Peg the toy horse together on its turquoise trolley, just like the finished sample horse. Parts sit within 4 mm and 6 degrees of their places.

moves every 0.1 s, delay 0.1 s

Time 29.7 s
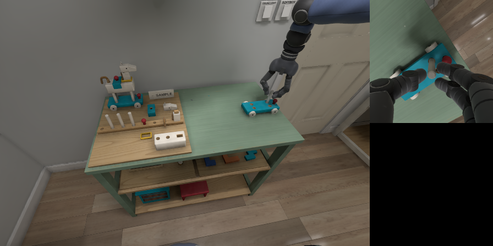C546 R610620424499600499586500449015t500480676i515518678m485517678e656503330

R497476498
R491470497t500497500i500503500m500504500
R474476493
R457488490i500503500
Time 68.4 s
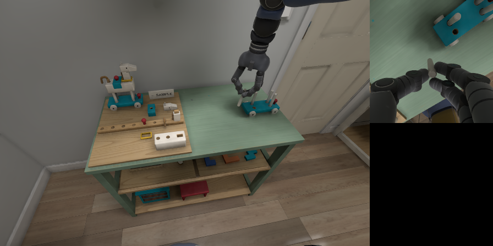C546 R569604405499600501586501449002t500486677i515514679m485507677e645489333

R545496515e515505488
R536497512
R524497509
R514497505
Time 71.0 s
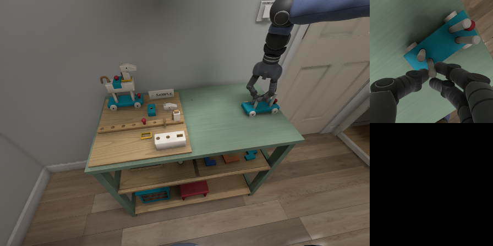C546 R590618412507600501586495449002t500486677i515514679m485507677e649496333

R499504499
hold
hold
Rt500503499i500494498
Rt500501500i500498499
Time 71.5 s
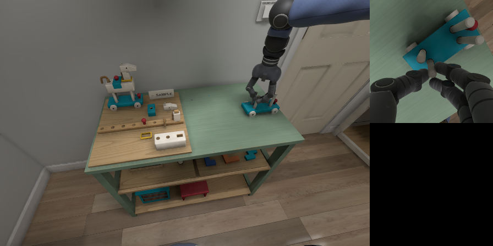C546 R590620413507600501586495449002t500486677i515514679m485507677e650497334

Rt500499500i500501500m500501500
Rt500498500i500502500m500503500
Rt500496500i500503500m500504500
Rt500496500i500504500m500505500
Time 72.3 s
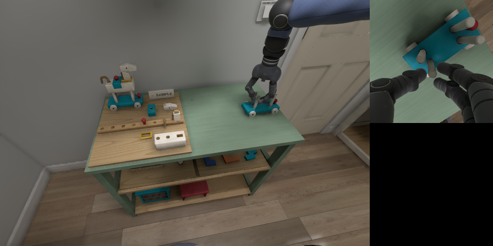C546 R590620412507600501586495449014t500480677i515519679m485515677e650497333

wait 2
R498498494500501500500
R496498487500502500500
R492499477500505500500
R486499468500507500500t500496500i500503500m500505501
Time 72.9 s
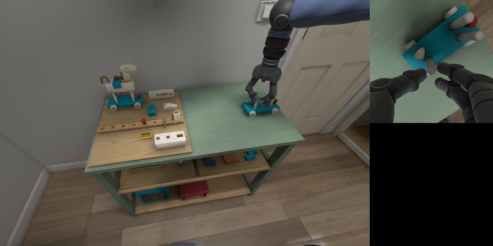C546 R589620410507600501585495448015t500481677i515518678m485517678e651498332

R477499461500509501500t500488500i500512500m500513501e507500493
R469498457500511501500t500480500i500520500m500520500
R460498459500512501500t500477500i500524500m500524500
R454499465500512501500
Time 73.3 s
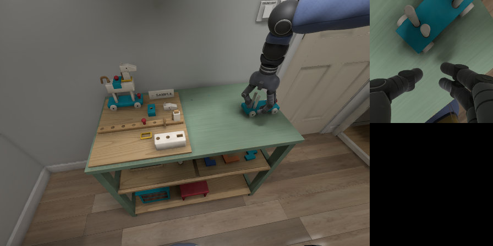C546 R580620395506600501578496437036t500470677i515529678m485528679e653497330

R450500471500512501500e481497517
R448500474499513501500e475495521
R446500478499512502500e471497524
R445499481500512502500t500499500e469498525
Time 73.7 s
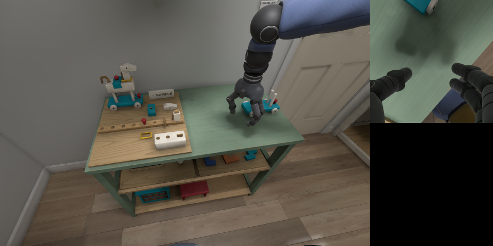C546 R560620382505600501565497424069t500454677i515545678m485545678e645495337

R444499483500512502500e466499526
R443500484500512502500e463500527
R443500485500512502500e461500526
R443499485500512502500e460501524
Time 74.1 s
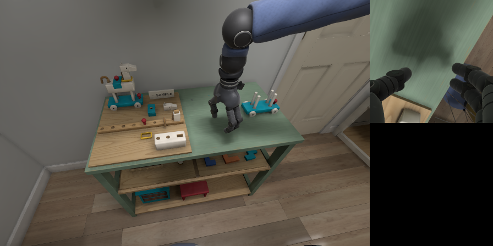C546 R537621375504600500551498414070t500453677i515546678m485545678e629493348

R444500484500512502500e459502523
R444500485500512502500e458503522
R445499485500512502500e457503520
R446499485500512502500e457503518
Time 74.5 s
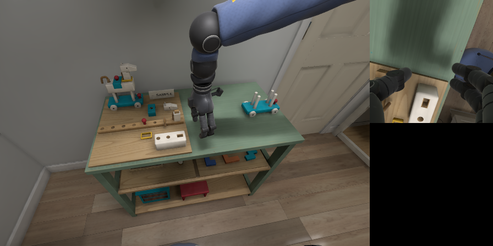C546 R514621369502600500534499406070t500453677i515546678m485545678e610492358

R452499486500510501500
R460499489500508501500
R473500492500506501500
R483499495500504501500
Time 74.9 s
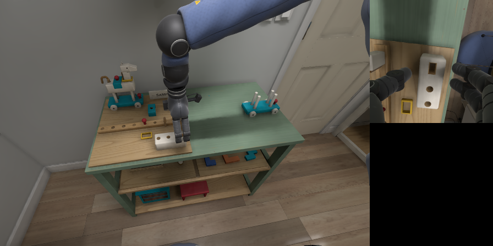C546 R494621363501600500520500402070t500453677i515546678m485545678e592492365

R492499497
R497499498500500501500
hold
hold
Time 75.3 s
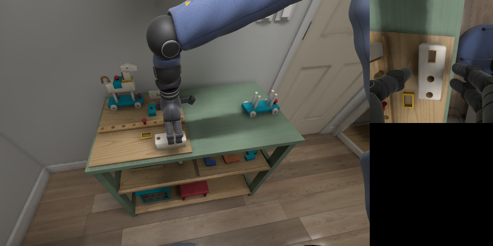C546 R489622362500600500516500401070t500453677i515546678m485545678e588493366

R499502500
R499506500
R500513499
R500518499
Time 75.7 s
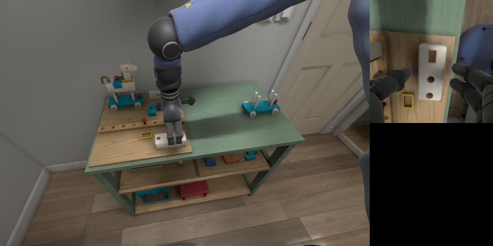C546 R489623362500600500516500401070t500453677i515546678m485545678e588495367

R499519499e498513506
R499517499e497511505
R499513499
R499509499
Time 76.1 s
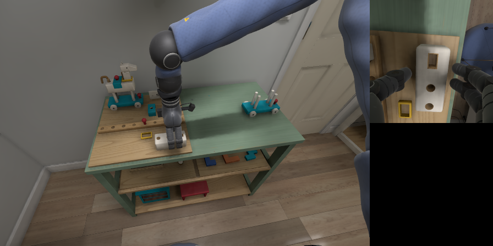C546 R489631362500600499516499401070t500453677i515546678m485545678e587499369

hold
hold
Rt500504500i500496500m500496500
Rt500505500i500495500m500495500
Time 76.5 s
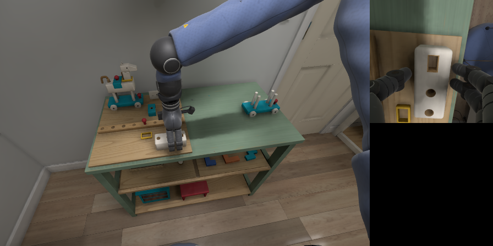C546 R489633362500600500516500401070t500453677i515546678m485545678e586501370

Rt500505500i500495500m500495500
Rt500505500i500495500m500495500
Rt500506500i500495500m500495500
Rt500506500i500495500m500494500
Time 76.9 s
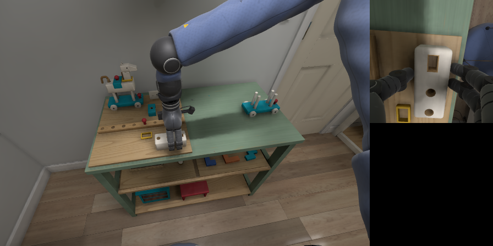C546 R489633362500600500516500401059t500459677i515540678m485540678e586501370

Rt500506500i500494500m500494500
Rt500504499i500497499m500497499
Rt500511497i500492498m500492498
Rt500519494i500486496m500486496
Rt500521494i500484496m500484496
R500494499t500521494i500484496m500484496
R502488500
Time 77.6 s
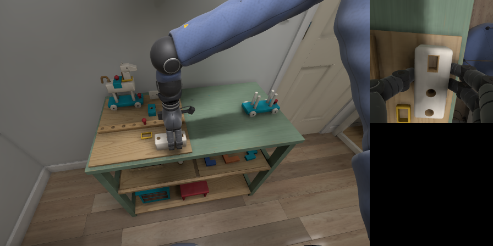C546 R489633362500600500516500401050t500464676i515537678m485536678e586501370

R510482505
R520479510
R534480517e539490484
R543484521e547492482
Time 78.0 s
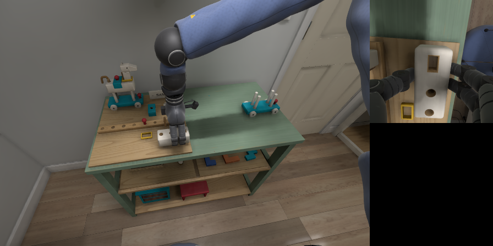C546 R493628364500600500516500401050t500464676i515537678m485536678e593497367

R547486523e549495480
R547485524e547496479
R548486524e545498478
R548485524e542498477
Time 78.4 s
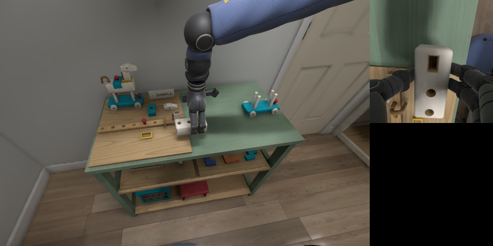C546 R513621374499600499516500401050t500464676i515537678m485536678e612494358

R548485524e539499477
R548485524e536500477
R547485524e534500477
R547486524e531501478
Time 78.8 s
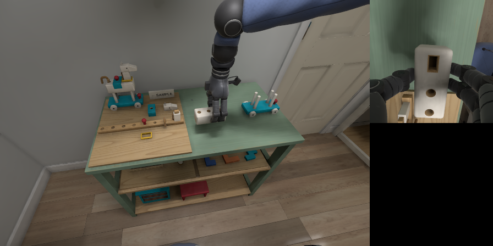C546 R534616385499600499516499401050t500464676i515537678m485536678e630494348

R547485524e527500479
R548486524e525501480
R548485524e523501481
R548485524e521501482
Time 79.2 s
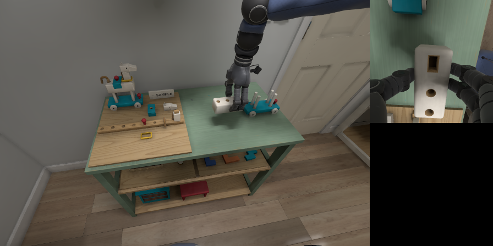C546 R555610396499600499516499401050t500464676i515537678m485536678e642493338

R547485524e517501484
R548485524e515501485
R547485524e513501487
R547486523e510501490
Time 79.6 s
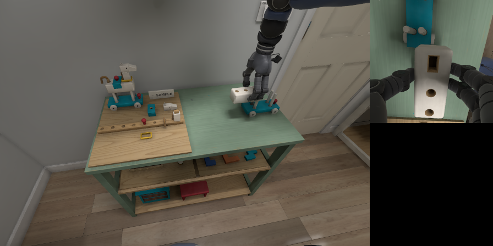C546 R573605405499600499516500401050t500464676i515537678m485536678e650493331

R547487524e508501492
R546490523
R538499519
R528509514
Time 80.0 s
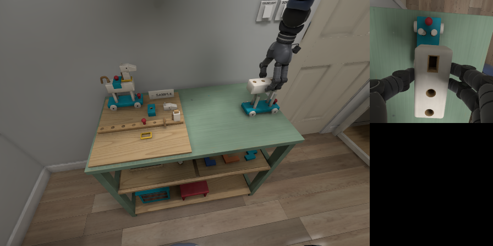C546 R596600417499600499516500401050t500464676i515537678m485536678e654494326

R514513508
R504511502
R499505499
hold
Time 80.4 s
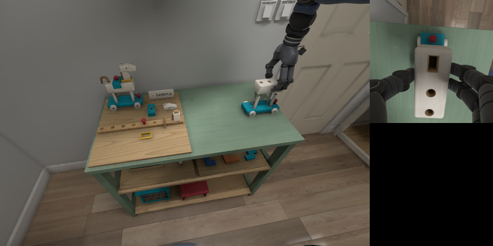C546 R604605421499600499516500401050t500464676i515537678m485536678e655497327

R499498499
hold
R499499499
R499502499500499500500
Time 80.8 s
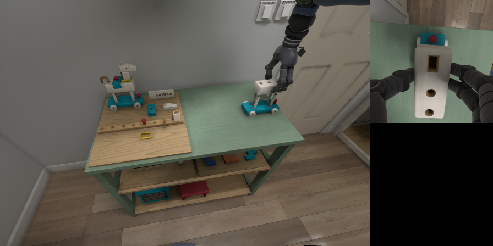C546 R605606421500600500516500401050t500464676i515537678m485536678e655497327

R499505499499499501500
R499506499
R499506499
R499505499e500503502
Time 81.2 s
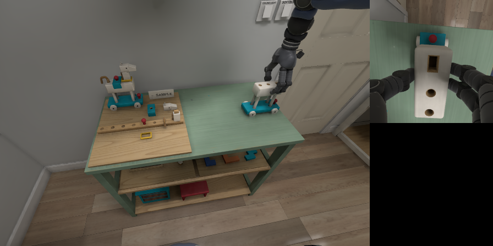C546 R605609421499600499517499402050t500464676i515537678m485536678e655499328

R499505499e500503502
R499504499e500504502
R499504499
R499502499
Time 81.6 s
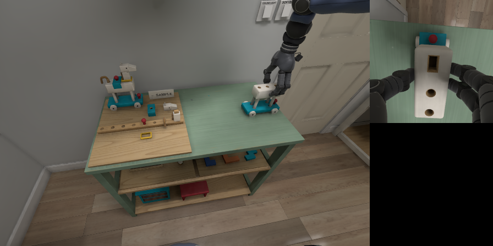C546 R605612421499600499517499401050t500464676i515537678m485536678e655499328

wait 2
R499500499t500515497i500488498m500487498
Rt500499504i500503503m500503503
Rt500472506i500528505m500528505
Rt500452502i500538504m500548501
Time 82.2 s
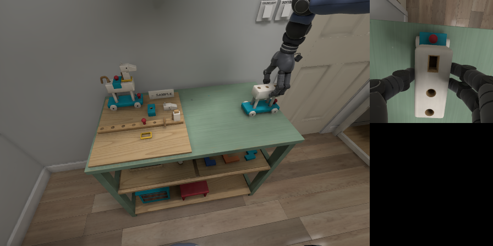C546 R605612421499600499517499401055t500462679i515539680m485539680e656500328

Rt500452497i500542498
Rt500470494m500524496
Ri500517495m500513496
Rt500495498i500509497
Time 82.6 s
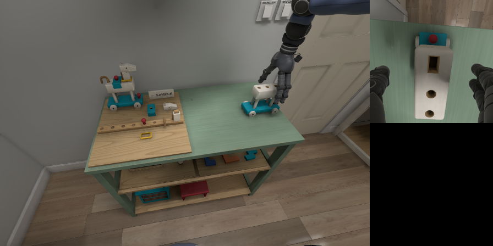C546 R605613421499600499517499401151t500411678i515584680m485584680e656500328

hold
R499496499t500507499i500492499m500492499
R499491499t500512500i500488500m500488500
R495482499t500511500i500489500m500489500
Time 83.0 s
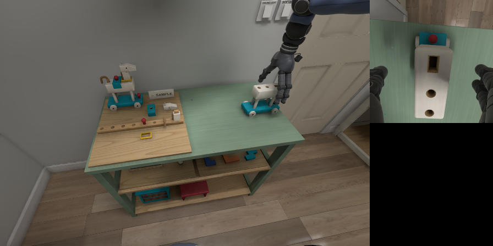C546 R605612421499600499517499401149t500413677i515584678m485584678e656500328

R490473498t500509500i500489500m500489500
R477473498t500507500i500489500m500489500
R461482497t500506500i500489500m500489500e483489512
R448492497t500506500i500489500m500489500e477490518
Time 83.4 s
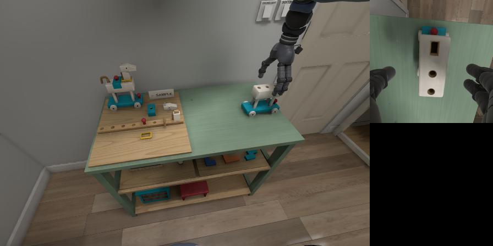C546 R600603420499600499517500401125t500424677i515571678m485572678e654496328

R443499496t500507500i500489500m500489500
R444503496t500508499i500489500m500489500
R444504496t500508499i500489500m500489500
R444504496t500508500i500495500m500495500e473500523
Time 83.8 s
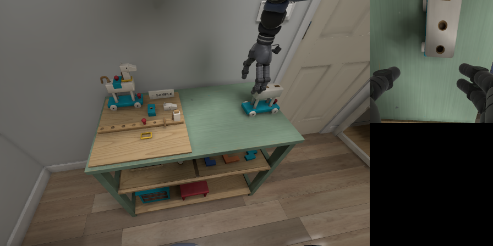C546 R575603419500600499517499401100t500434677i515557678m485557678e644493336

R443504495t500509500i500496500m500495500e471499522
R443504495501500500500t500510500e470500522
R444504496t500499500m500498500e469502523
R444504496t500505500i500492499m500492499e467503523
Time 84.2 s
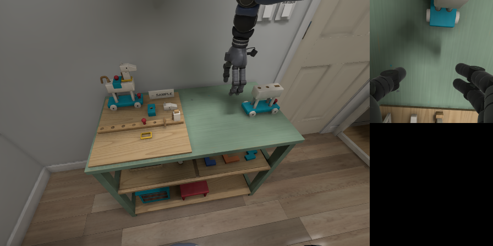C546 R554605418500600499517499401086t500443677i515552678m485552678e631491346

R444504496i500499500m500499500e466504522
R444504496t500509500i500496500m500496500e464504521
R444504496t500502500i500503500m500503500e463505521
R443504495e461505520
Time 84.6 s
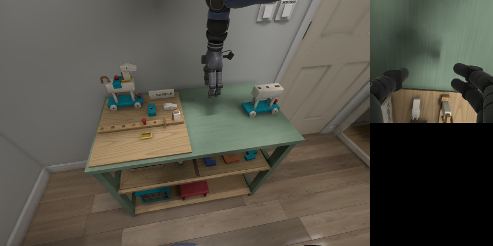C546 R528608417500600499517499401076t500450677i515548678m485548678e615492355

R443503496e460505519
R444504496e458506518
R444504496e457507517
R444504495500501500500e456507515
